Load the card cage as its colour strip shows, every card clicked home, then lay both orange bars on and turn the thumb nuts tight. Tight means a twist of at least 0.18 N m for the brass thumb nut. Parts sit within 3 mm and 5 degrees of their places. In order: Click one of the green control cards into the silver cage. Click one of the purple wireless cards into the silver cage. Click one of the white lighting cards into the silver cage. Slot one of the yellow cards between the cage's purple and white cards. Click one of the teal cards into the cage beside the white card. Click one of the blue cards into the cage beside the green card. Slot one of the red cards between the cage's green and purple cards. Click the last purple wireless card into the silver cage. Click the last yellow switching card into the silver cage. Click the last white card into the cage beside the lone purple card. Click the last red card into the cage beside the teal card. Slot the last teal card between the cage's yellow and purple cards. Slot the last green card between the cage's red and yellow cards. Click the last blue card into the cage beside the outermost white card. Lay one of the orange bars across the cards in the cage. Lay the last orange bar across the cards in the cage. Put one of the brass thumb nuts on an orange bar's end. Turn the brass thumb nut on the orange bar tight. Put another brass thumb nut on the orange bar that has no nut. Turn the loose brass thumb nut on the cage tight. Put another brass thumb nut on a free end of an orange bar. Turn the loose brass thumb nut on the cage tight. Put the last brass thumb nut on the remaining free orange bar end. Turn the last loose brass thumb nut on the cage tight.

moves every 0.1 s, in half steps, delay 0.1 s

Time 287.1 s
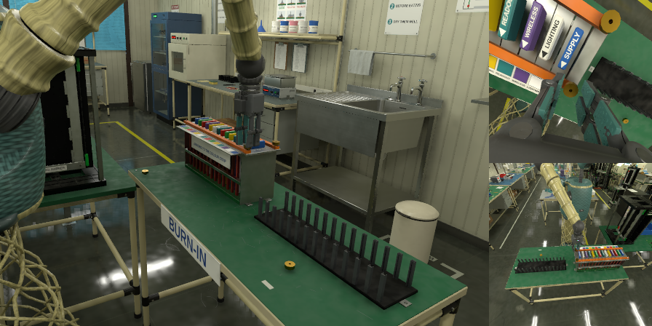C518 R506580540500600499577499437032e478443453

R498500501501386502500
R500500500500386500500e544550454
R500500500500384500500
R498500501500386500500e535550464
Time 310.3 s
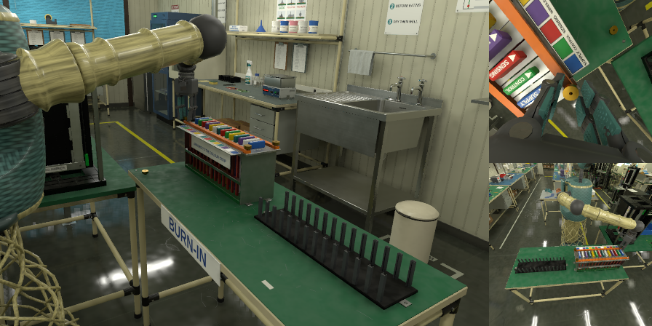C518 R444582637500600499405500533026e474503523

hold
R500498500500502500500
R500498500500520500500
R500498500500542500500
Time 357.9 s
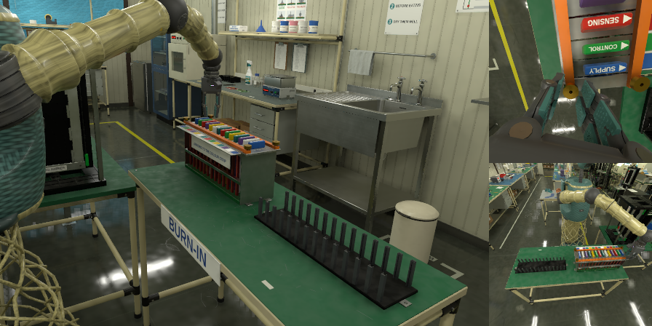C518 R468582652499600499402499482032e445487540

R500492500500456500500
R500500500500428500500
R500502500500406500500
R500500500500396500500
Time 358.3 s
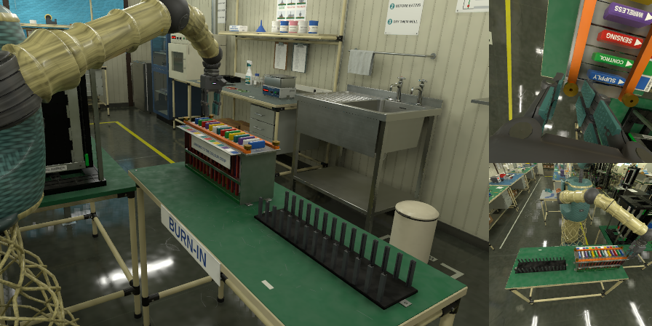C518 R468580652499600499416499445032e447487539

R500498500500392500500e523518493
R500500500500392500500
R500502500500392500500
R500500500500392500500e519518493
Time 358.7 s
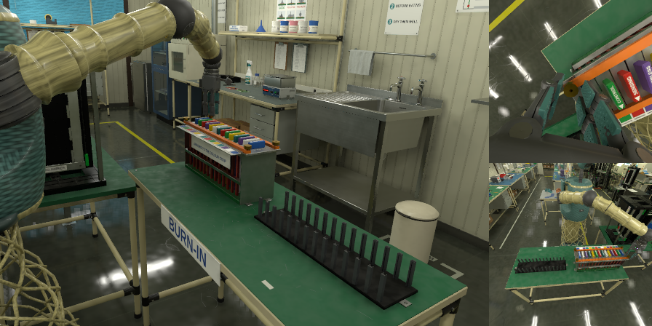C518 R468580652500600498482498402032e451490538

R499498498500392500500
R499500498500394500500
R500500500500392500500e517518495
R498500501500392500500
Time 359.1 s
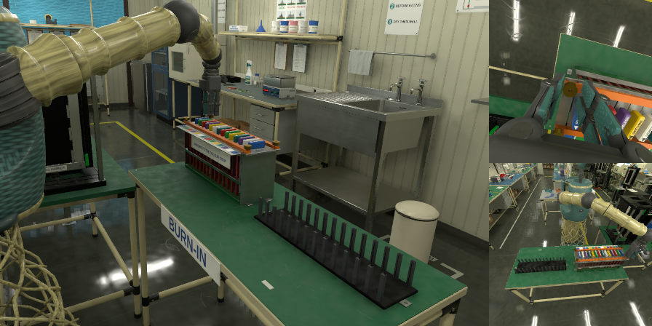C518 R467580652500600498558499418032e454493536

R500500500500392500500
R500500500500392500500e515518494
R500500500500392500500
R500500500500392500500
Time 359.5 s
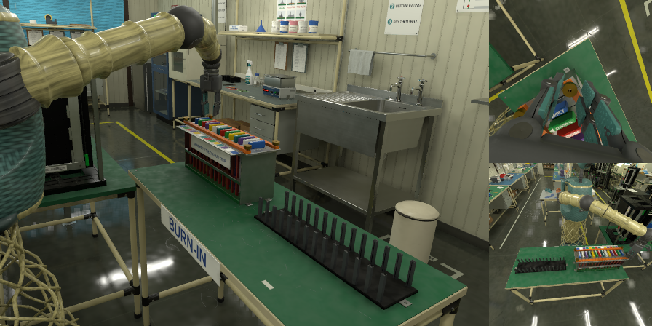C518 R467580652500600499599499486032e458497535

R499500498500392500500e514516497
R497500499500392500500
R500500500501394502500e512518497
R500500500500396500500
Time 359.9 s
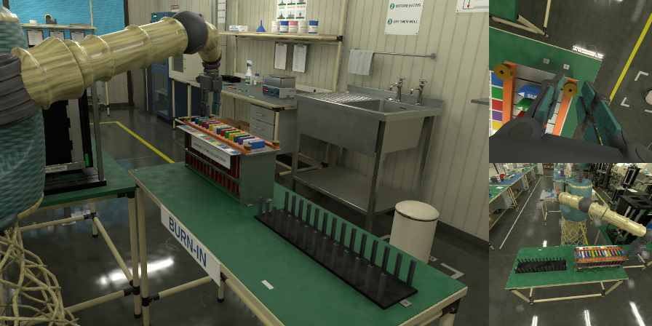C518 R467580652500600499579500562032e460500534

R500500500500398500500e510520498
R498500501500396500500
R500500500500398500500
R500500500500398500500e511522496
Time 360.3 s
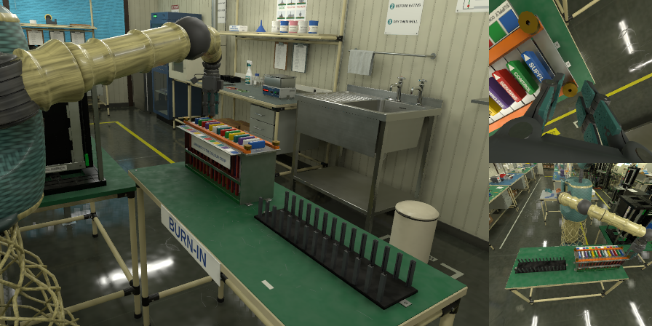C518 R467580652500600499513501599032e462504534

R497500499500398500500
R500502500501396502500e509522496
R500498500501400502500
R500500500500408500500
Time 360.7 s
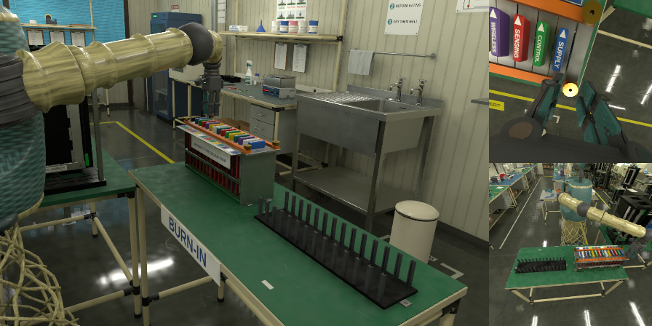C518 R467580652499600499441500581032e464508533

R498502501500418500500e501510502
R498514501500436500500
R500520500500458500500
R500512500500480500500
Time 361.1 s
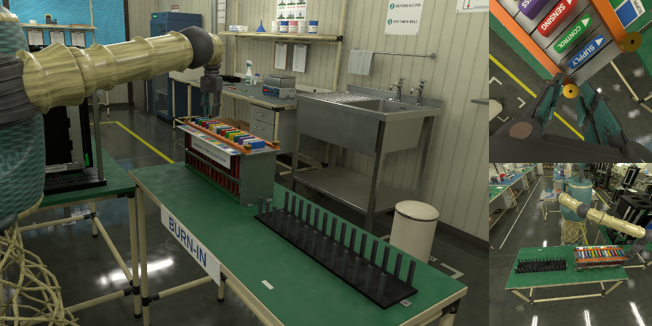C518 R467581652500600499408500538032e465511533

hold
hold
hold
R500500500500500500468
